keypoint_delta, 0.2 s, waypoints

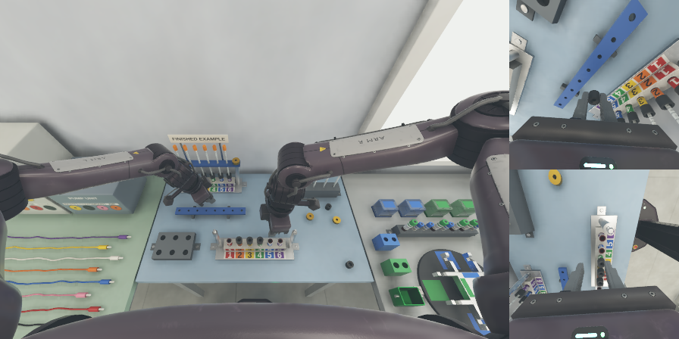R 51 597 245, -11 99 -1, 10 0 -100, 38. L -166 669 385, 26 95 17, -54 0 84, 20. Base. Head 0 52. Camera 1588, 0 79 61, 100 0 0

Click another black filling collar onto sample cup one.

R574459546507501499532501504 L525460500540501434480501444 B500500500
